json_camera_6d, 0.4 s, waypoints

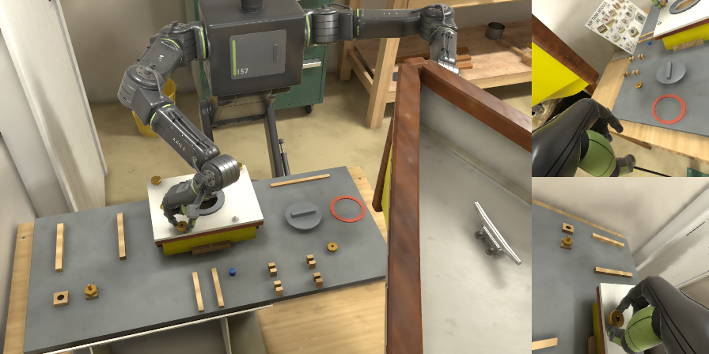R -201 114 1251, -1 71 70, -94 -24 24, 10, tips 16 29 124, 15 65 126, 7 45 62, -10 43 56, -22 42 51. L 361 -52 1348, -1 72 69, 54 -58 61, 22, tips 15 -21 124, 15 -73 125, 7 -43 74, -10 -40 66, -21 -39 60. Base. Camera 1095, 1 -71 -70
{"right": {"position": [-0.201, 0.114, 1.251], "rotation": [-0.341, 0.657, -0.673, -0.940, -0.244, 0.237], "gripper": 0.010, "thumb": [0.016, 0.029, 0.124], "index": [0.015, 0.065, 0.126], "middle": [0.007, 0.045, 0.062], "ring": [-0.010, 0.043, 0.056], "little": [-0.022, 0.042, 0.051]}, "left": {"position": [0.361, -0.052, 1.348], "rotation": [-0.844, -0.379, 0.380, 0.537, -0.583, 0.610], "gripper": 0.022, "thumb": [0.015, -0.021, 0.124], "index": [0.015, -0.073, 0.125], "middle": [0.007, -0.043, 0.074], "ring": [-0.010, -0.040, 0.066], "little": [-0.021, -0.039, 0.060]}, "base": [0.000, 0.000, 0.000]}

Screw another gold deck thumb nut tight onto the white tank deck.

{"right": {"position": [-0.204, 0.115, 1.251], "rotation": [0.388, 0.649, -0.654, -0.922, 0.264, -0.284], "gripper": 0.017, "thumb": [0.015, 0.025, 0.124], "index": [0.015, 0.069, 0.126], "middle": [0.006, 0.044, 0.063], "ring": [-0.010, 0.043, 0.055], "little": [-0.021, 0.042, 0.050]}, "left": {"position": [0.361, -0.052, 1.348], "rotation": [-0.844, -0.380, 0.380, 0.537, -0.583, 0.610], "gripper": 0.022, "thumb": [0.015, -0.020, 0.124], "index": [0.015, -0.073, 0.125], "middle": [0.007, -0.043, 0.074], "ring": [-0.010, -0.041, 0.065], "little": [-0.021, -0.039, 0.060]}, "base": [0.000, 0.000, 0.000]}
